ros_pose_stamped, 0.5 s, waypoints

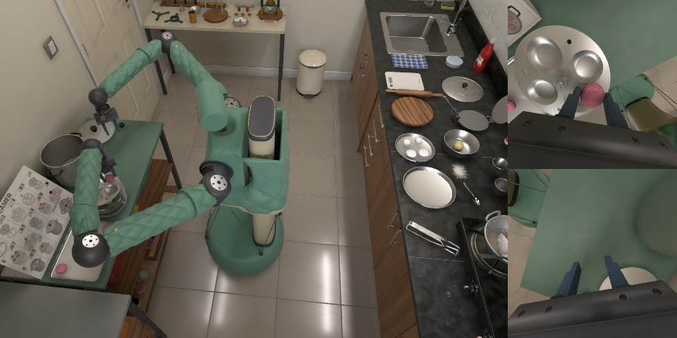R 695 -146 917, -7 17 -98, 82 57 5, 44. L 599 166 937, 0 1 -100, -70 -71 -1, 42. Base. Camera -198 1069 2274, 7 -60 -80, -100 -9 -2
right_pose: {position: {x: 0.6946, y: -0.1460, z: 0.9170}, orientation: {x: -0.458, y: -0.884, z: -0.062, w: 0.069}}
right_gripper: {position: 0.0444}
left_pose: {position: {x: 0.5987, y: 0.1664, z: 0.9374}, orientation: {x: -0.925, y: 0.380, z: 0.002, w: 0.005}}
left_gripper: {position: 0.0418}
base: {forward: 0.0000, left: 0.0000, turn_left: 0.000}

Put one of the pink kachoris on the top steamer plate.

right_pose: {position: {x: 0.7177, y: -0.2552, z: 0.8882}, orientation: {x: -0.300, y: -0.953, z: -0.021, w: 0.025}}
right_gripper: {position: 0.0484}
left_pose: {position: {x: 0.6391, y: 0.1521, z: 0.9260}, orientation: {x: -0.925, y: 0.381, z: 0.000, w: 0.003}}
left_gripper: {position: 0.0413}
